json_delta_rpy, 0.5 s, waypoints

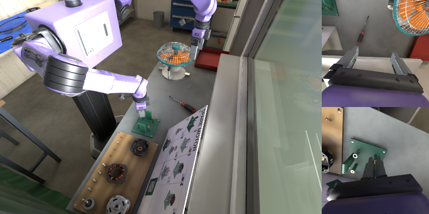R 381 -72 54, -1 0 -100, -60 80 0, 9. L 537 236 311, 0 0 -100, 0 100 0, 94. Base. Camera 721 -513 755, -29 58 -76, 89 46 1

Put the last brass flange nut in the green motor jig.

{"right": {"position": {"x": 0.2, "y": 0.0, "z": 11.7}, "grip": 0.26}, "left": {"position": {"x": 0.0, "y": 0.1, "z": 0.0}}, "base": {"forward": 0.1, "left": 0.0, "turn_left": 0.0}}
